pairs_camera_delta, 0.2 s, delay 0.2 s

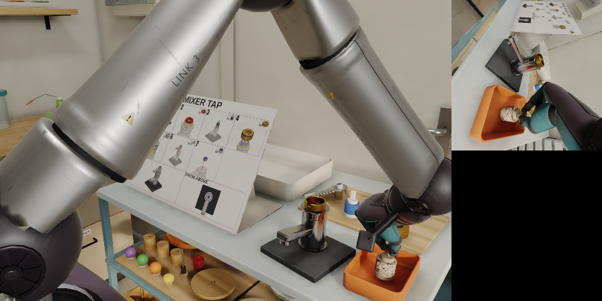R 289 171 693, 42 75 52, -45 -33 83, 1, tips 15 32 125, 17 51 126, 7 45 64, -10 42 58, -22 41 52. Base. Camera 462, -1 -95 -32

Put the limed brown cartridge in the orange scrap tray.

position x=+0 y=+9 z=+2 rotation rx=+0.1 ry=+0.0 rz=+0.2 grip=+6 thumb thumb_x=+0 thumb_y=-5 thumb_z=+0 index index_x=-1 index_y=+5 index_z=+1 middle middle_x=+0 middle_y=+0 middle_z=+0 ring ring_x=+0 ring_y=-1 ring_z=+0 little little_x=+0 little_y=+0 little_z=+0 | base forward=+0 left=+0 turn_left=+0.0
